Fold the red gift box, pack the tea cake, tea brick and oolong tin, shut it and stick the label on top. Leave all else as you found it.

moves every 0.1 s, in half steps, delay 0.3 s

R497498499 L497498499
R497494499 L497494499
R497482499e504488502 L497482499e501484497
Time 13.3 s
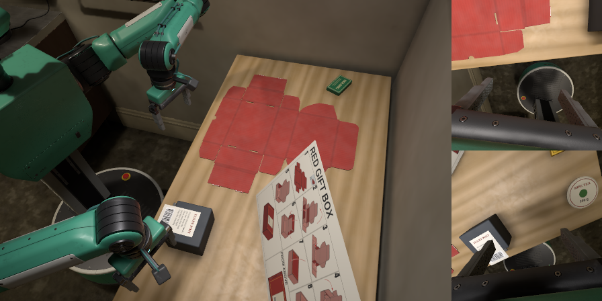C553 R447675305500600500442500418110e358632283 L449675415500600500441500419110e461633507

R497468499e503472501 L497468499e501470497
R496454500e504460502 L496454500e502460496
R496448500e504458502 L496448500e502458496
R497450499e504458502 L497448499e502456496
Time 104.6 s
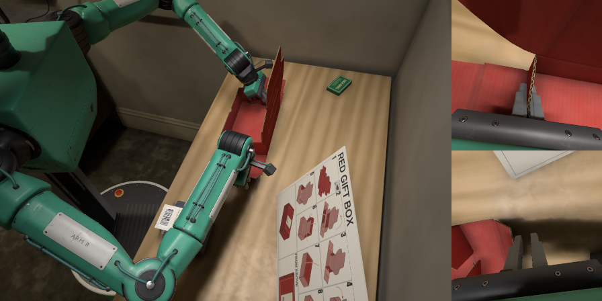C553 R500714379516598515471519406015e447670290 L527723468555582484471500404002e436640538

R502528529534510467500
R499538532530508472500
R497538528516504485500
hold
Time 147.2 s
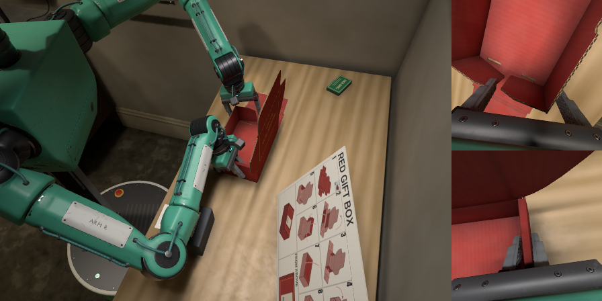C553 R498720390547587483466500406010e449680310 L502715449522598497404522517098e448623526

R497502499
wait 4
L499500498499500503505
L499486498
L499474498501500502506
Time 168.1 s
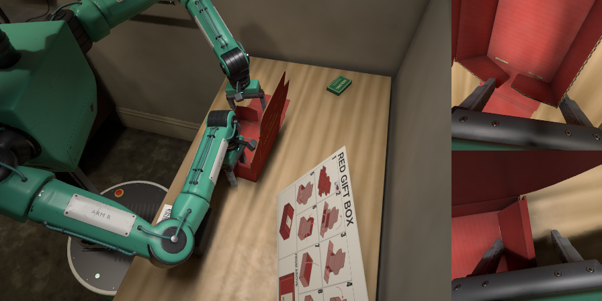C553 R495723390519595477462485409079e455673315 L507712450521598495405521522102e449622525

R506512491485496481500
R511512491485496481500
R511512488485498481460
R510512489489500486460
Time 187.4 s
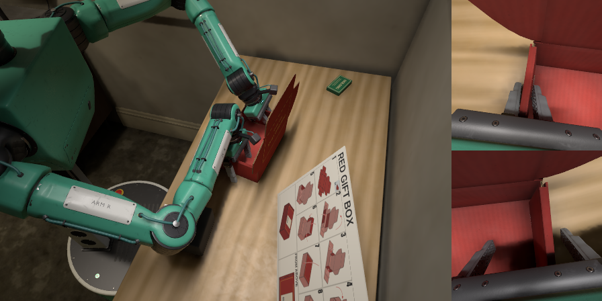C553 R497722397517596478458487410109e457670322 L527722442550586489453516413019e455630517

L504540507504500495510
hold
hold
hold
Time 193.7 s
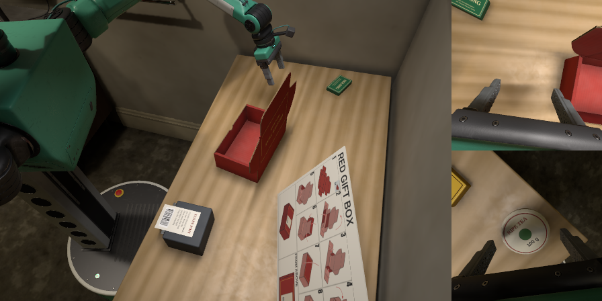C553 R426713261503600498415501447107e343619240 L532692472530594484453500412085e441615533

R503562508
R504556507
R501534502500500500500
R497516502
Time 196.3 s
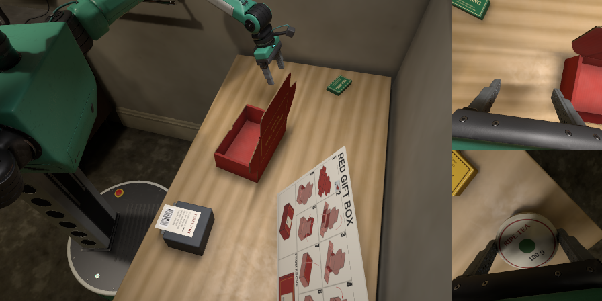C553 R433712272502600499416501446099e352624238 L532691472530594484453500412085e441616533

R553450611500490500500
R553454613502490499500
R552462616502490499500e640522520
R550466620500490500500
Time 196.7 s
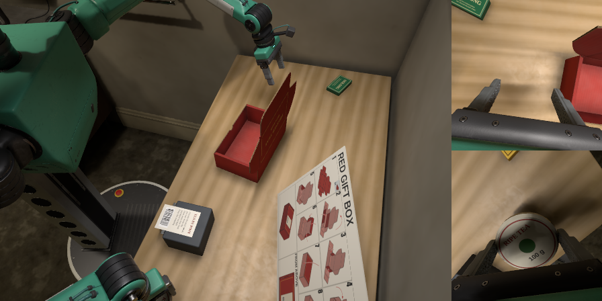C553 R444700295501600498419500441099e373631237 L532692472530594484453500412085e441616533

R550470620499488498500
R548476621500488500500
R548480621500486500500
R548482621500486500500e635510583
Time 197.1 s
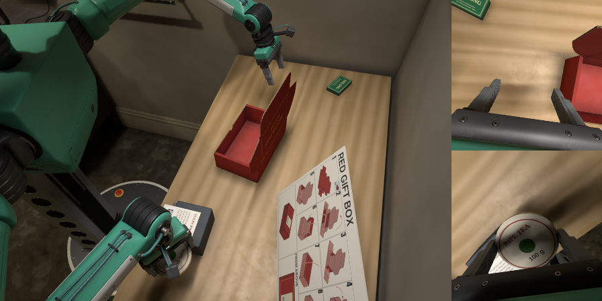C553 R455693321502600498424500435099e404636244 L532692472530594484453500412085e441616533

R549486623502486499500e623506590
R549490623502486499500e613502597
R548494621501488497500e602504601 L497498499
R548498621501488497500e592506608
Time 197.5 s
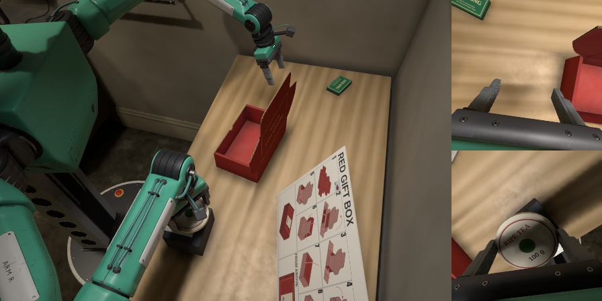C553 R466690347501600498431500428099e433638261 L532692472530594484453500412085e441616533

R551500622500486500500e582506611
R553504618500486500500e571506616
R555510617502486499500e559506616
R557512616502486499500
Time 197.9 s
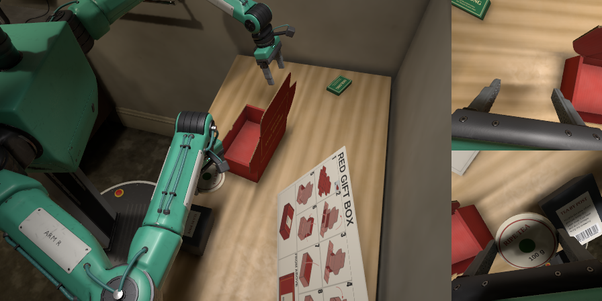C553 R476689374501600498438499421099e453639285 L532692472530594484453500412085e440616533

R559516612501486497500
R564520609501488497500
R569524605502488499500
R575528599502490499500e515506621
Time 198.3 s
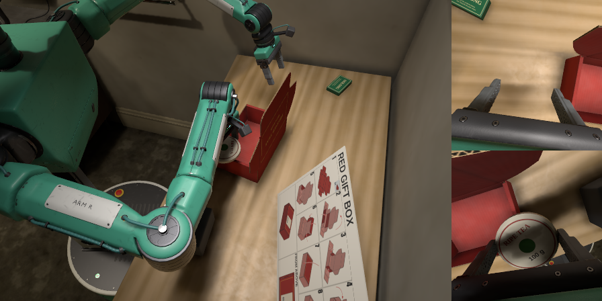C553 R488692400501600498447499415099e464640311 L532692473530594484453500412085e440616533

R582534592501492497500e506504622
R581534579
R552522545501498497500
R519506512
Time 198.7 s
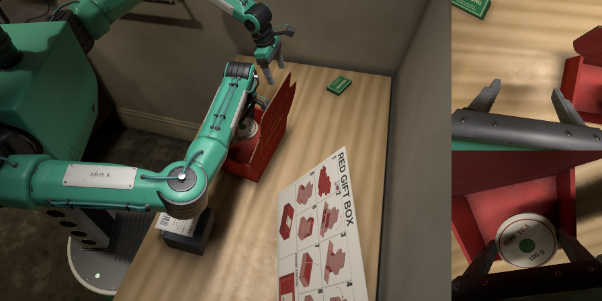C553 R504698423501600498453499412099e467641338 L532692473530594484453500412085e441616533

hold
R499498491502500499500
R500506496
R501536497
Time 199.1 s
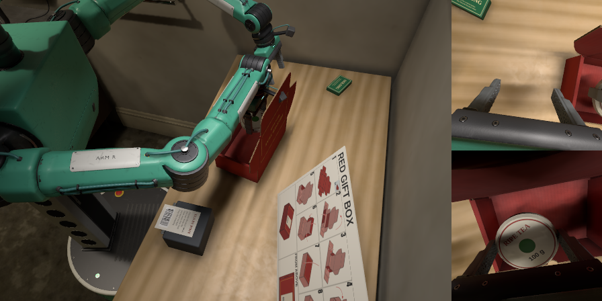C553 R510701429502600498454499411099e467642347 L532692472530594484453500412085e441616533

R501570497
R500588496
R500584496e490544518
R498564497e492532517
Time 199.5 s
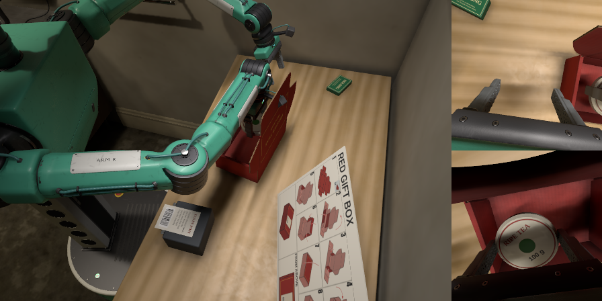C553 R511709429502600498454499411099e466647348 L532692473530594484453500412085e440616533

R497540499e494520513
R499518498
R498504497500500500510
R498502497500500500508
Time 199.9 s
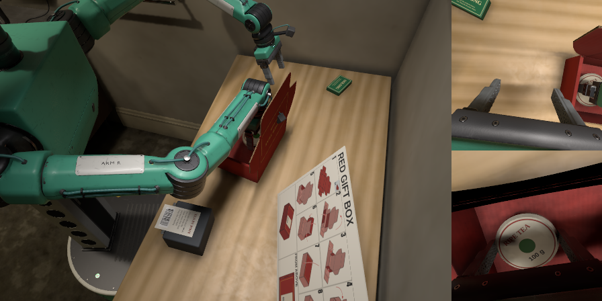C553 R511724429502600499454499411099e464654350 L532692472530594484453500412085e441616533

hold
hold
hold
hold
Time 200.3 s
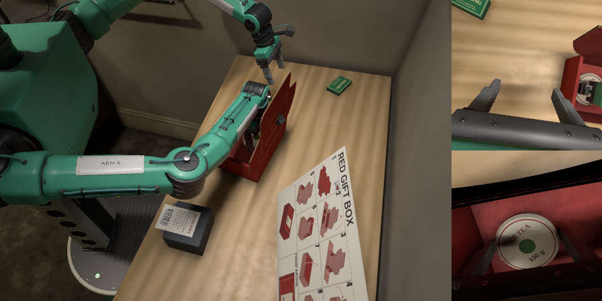C553 R511725429502600499454500411107e464654350 L532692473530594484453500412085e441616533

R496444498
R493390497
R480370494e514436477
R462380489501500502500e511440465
R444400464
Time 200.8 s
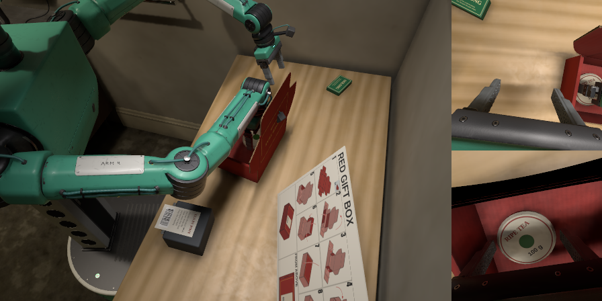C553 R511714429502600499454500411107e465649347 L532692472530594484453500412085e441616533

R429424436501498502497
R429444410
R435456394499500503496
R443466384e481484387
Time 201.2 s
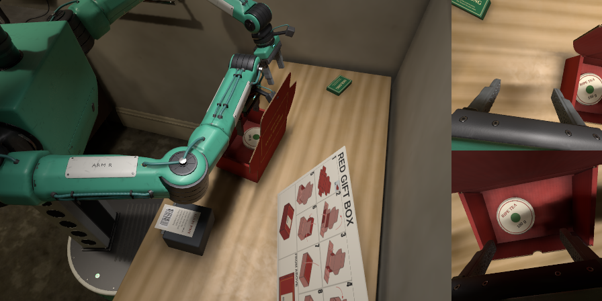C553 R500692421502600500454501411106e467639333 L532692473530594484453500412085e441616533

R449474378499498503500
R456480374
R458484373499500503497
R461488371498500501500
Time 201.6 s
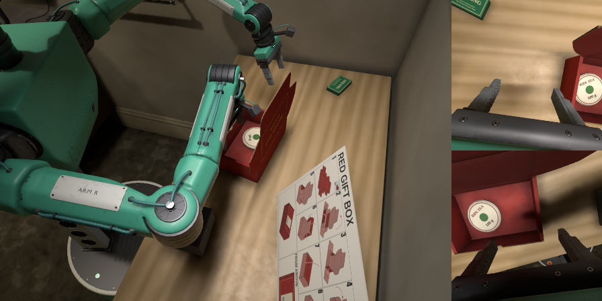C553 R489685397502600500455501411102e463636308 L532692472530594484453500412085e440616533

R464490371e435496390
R465494370499498503500e425490389
R469498368499498503496
R472502369
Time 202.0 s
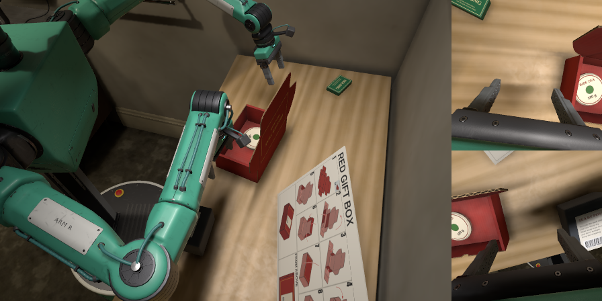C553 R481682370502600499455500411099e452636282 L532692472530594484453500412085e441616533

R472500369
R473504371
R475506371500498500497
R479510369
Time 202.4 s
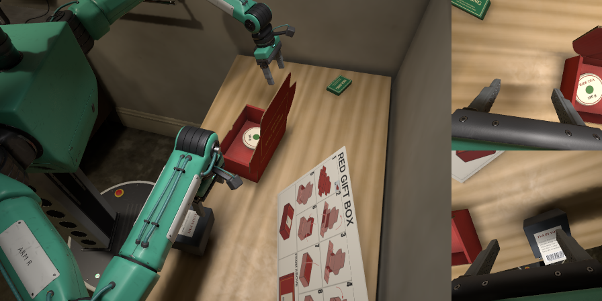C553 R476682342502600499456500410095e432635260 L532692472530594484453500412085e440616533

R480514371e396490448
R481516372
R484518373498500501497
R485522372
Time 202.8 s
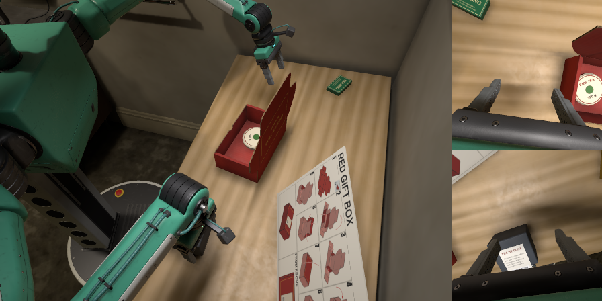C553 R472685314502600500457500410092e408634245 L532691472530594484453500412085e441616533

R488526373500498500500
R490532376
R494540378500500500497
R499550382498500501500
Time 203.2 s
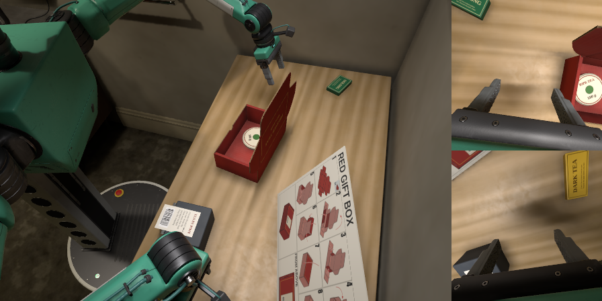C553 R470690286502600499458500409089e388633239 L532692472530594484453500412085e441616533

R503560389
R515574403
R521580421
R514554455
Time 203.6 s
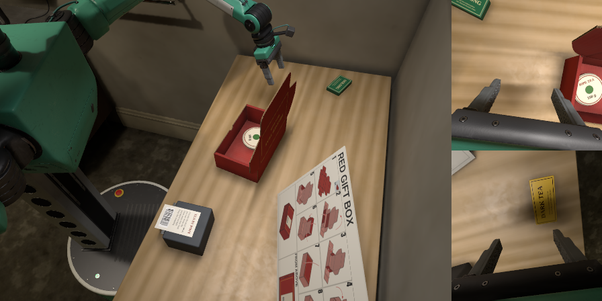C553 R470701261501600500458500409086e380633237 L532691472530594484453500412085e441616533

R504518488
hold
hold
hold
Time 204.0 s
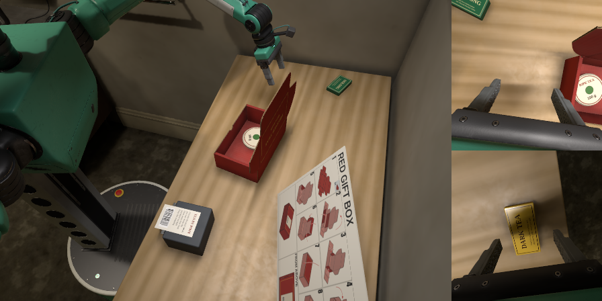C553 R473712249501600499458500409086e382635238 L532692472530594484453500412085e441616533

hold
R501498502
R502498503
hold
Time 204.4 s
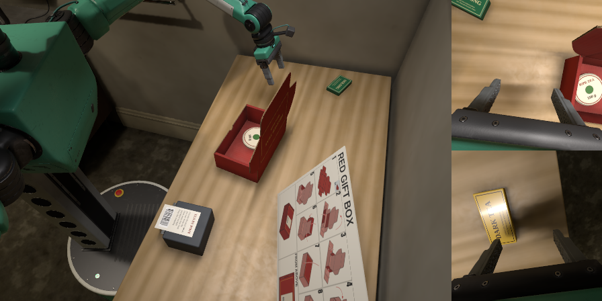C553 R473712249501600499458500409086e382635238 L532692472530594484453500412085e441616533

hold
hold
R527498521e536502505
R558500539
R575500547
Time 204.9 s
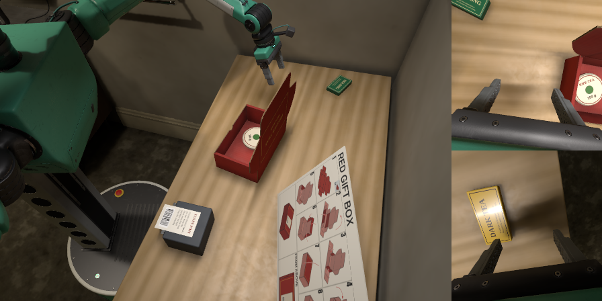C553 R474712250501600499458500409086e383635238 L532692472530594484453500412085e441616533

R568502544
R541498528
hold
hold
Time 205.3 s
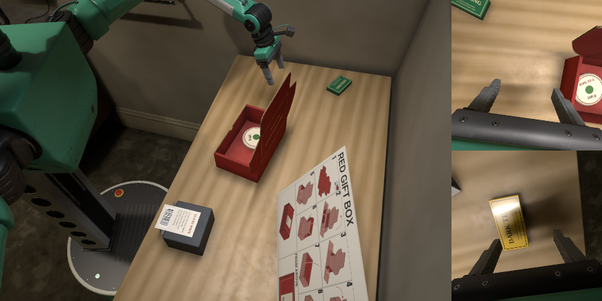C553 R488713259501600499458500409086e397638241 L532692472530594484453500412085e441616533

hold
hold
hold
hold
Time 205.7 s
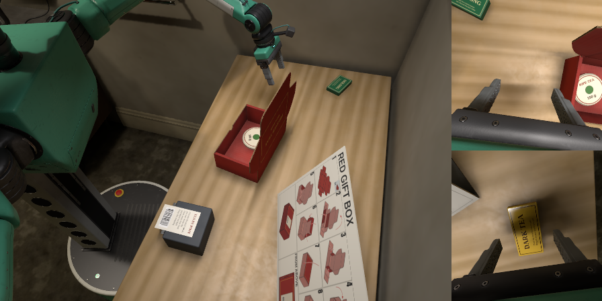C553 R489713260501600499458500409086e399638242 L532691472530594484453500412085e441616533

hold
R497498499
hold
hold
hold
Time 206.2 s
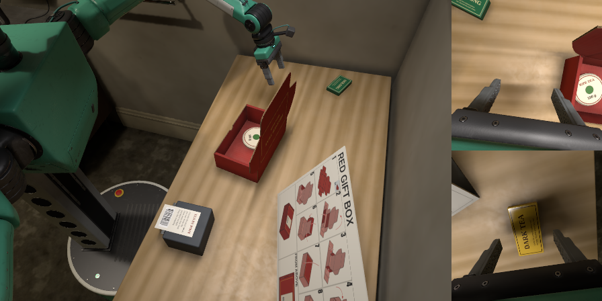C553 R489713260501600499458500409086e399638242 L532692472530594484453500412085e441616533

R497532502
R497562502
R498560501501500502500
R500534500
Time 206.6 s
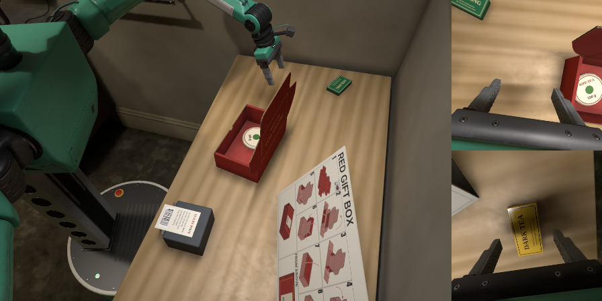C553 R489715260501600499458500409086e399639242 L532691472530594484453500412085e441616533

R498514501
hold
hold
R498496501500500500460
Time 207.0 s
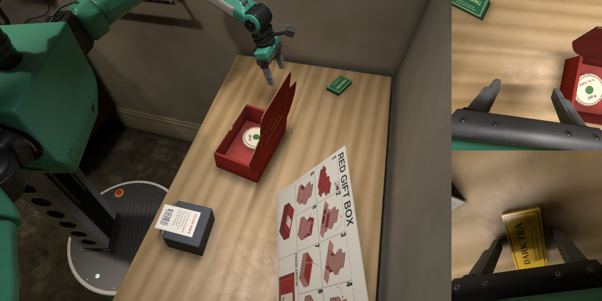C553 R489725260500600500458500409086e401642243 L532692472530594484453500412085e441616533

R498498501500500500460
R498498501499500498460
R498498501499500498460
R498498501500500500490
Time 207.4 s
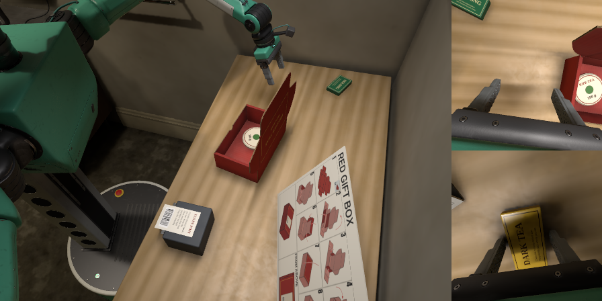C553 R489725260500600500458500409056e401642243 L532692472530594484453500412085e441616533

R498498501500500500490
R498498501500500500490
hold
hold
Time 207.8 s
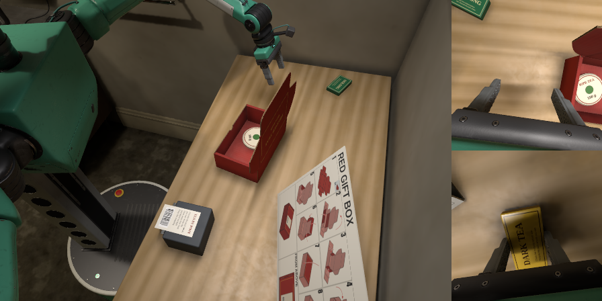C553 R489725260500600500458500409055e401642243 L532692472530594484453500412085e441616533

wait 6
R517466527
R536434557e539490513
R547426586e555488520
R545436602500502500500e564492526
R531436608e553494523
R511432611e547490522
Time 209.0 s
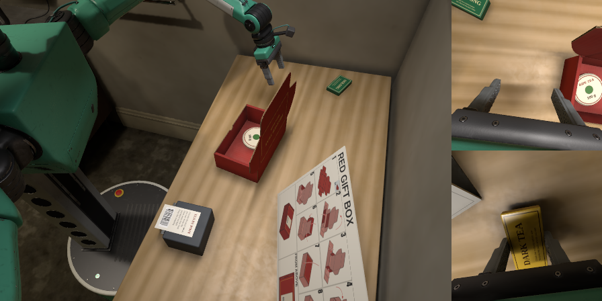C553 R494716268500600500458500409055e407640245 L532691472530594484453500412085e441616533

R490430611e534488516
R476430608e531488516
R463432606500502500500e524482511
R453436605
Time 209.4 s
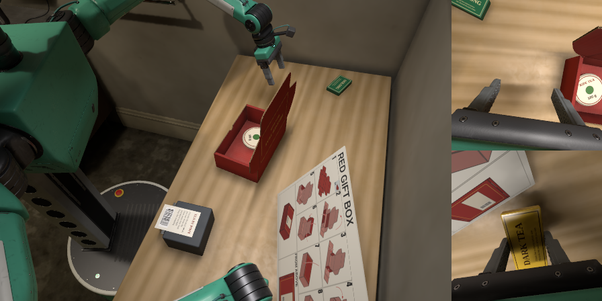C553 R499703291500600500457500410055e416638249 L532692472530594484453500412085e441616533

R444442606
R441446606
R442450610502502499500
R443458612e550486535
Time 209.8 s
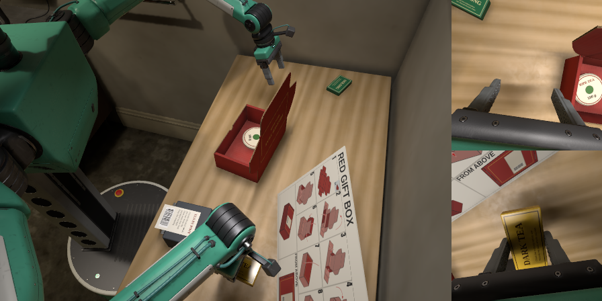C553 R490689314501600499456500410055e421635252 L532692472530594484453500412085e441616533

R449470617501502502500e567486550
R459480623
R476494626
R492504630
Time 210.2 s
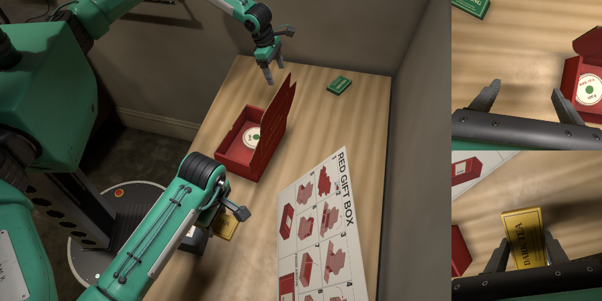C553 R476679340501600499455500411055e431632259 L532691472530594484453500412085e441617533

R511522626500502500500
R526534621
R543542613
R555548605e551522600
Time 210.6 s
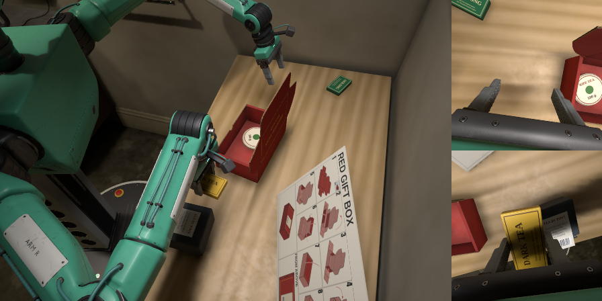C553 R473679364500600499455499411055e450633279 L532692472530594484453500412085e440617533

R564552594e542522601
R573554589e535526601
R575560585e529532602
R572554577e521528598
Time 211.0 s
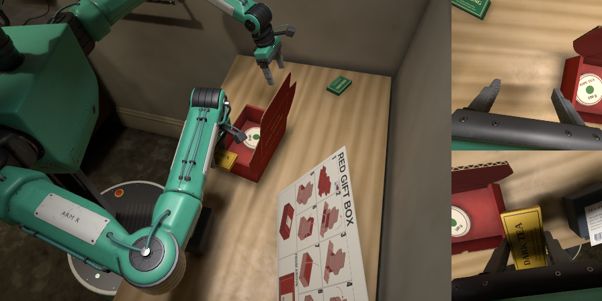C553 R483689389499600499454499411055e461637302 L532691472530594484453500412085e441616533

R546534547
hold
hold
hold
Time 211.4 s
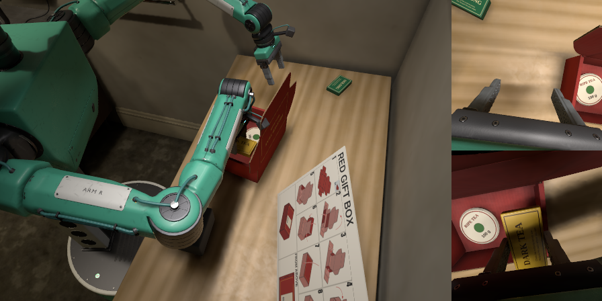C553 R498701407499600499454499411055e466643321 L532692473530594484453500412085e441616533

R501498497
hold
R499518498
R498554497
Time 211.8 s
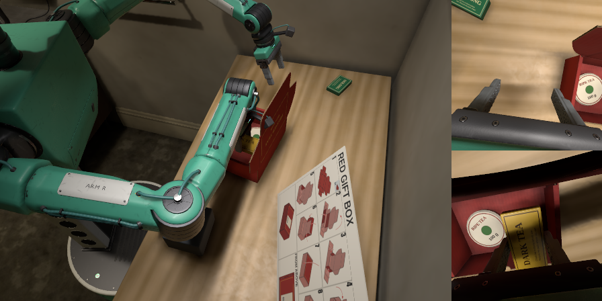C553 R499701407500600500454500411055e466643320 L532691472530594484453500412085e441616533

R498580497
R499588498e493546511
R499576498e494536509
R498554497501500497500
